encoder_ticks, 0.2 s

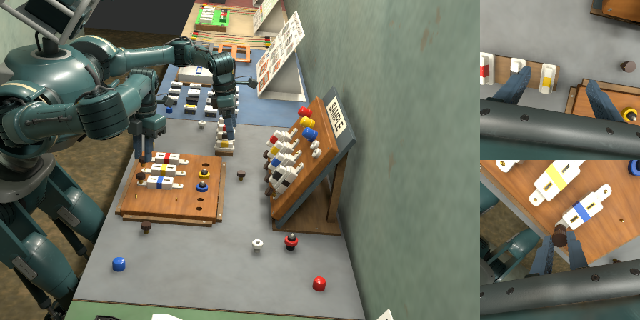R joints 114 28 -95 127 -70 83 -154, 295 -59 907, 0 0 -100, 94 -33 0, 21. L joints 89 49 -78 107 81 -95 63, 488 214 891, 23 2 -97, 10 -99 0, 84. Torso joints 260. Base. Camera 696 -1318 1595, -10 88 -46, 98 16 8
3341,2368,963,3492,1254,2988,293,21,3064,2604,1157,3264,2971,970,2760,84,260,0,0,2048

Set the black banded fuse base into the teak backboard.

3317,2264,973,3449,1235,2974,218,0,3062,2612,1155,3170,2941,1009,2654,84,260,0,0,2048
